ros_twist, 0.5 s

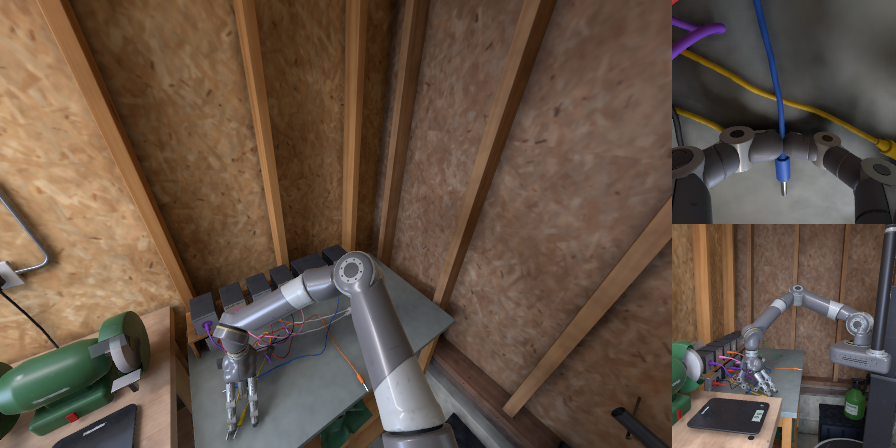R 452 408 4, -3 7 -100, -98 -20 2, 0, tips 0 -13 157, 30 120 161, 0 8 159, -30 120 161. Base. Camera 30 147 847, 86 -9 -49, -11 -99 0

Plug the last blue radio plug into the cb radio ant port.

twist: {linear: {x: -0.003, y: -0.009, z: 0.056}, angular: {x: 0.00, y: 0.00, z: 0.00}}
gripper: {position: 0.000}
thumb: {thumb_x: 0.000, thumb_y: -0.007, thumb_z: 0.006}
index: {index_x: 0.000, index_y: -0.021, index_z: 0.013}
middle: {middle_x: 0.000, middle_y: 0.013, middle_z: 0.012}
ring: {ring_x: 0.000, ring_y: -0.024, ring_z: 0.015}
cmd_vel: {linear: {x: 0.000, y: 0.000}, angular: {z: 0.000}}
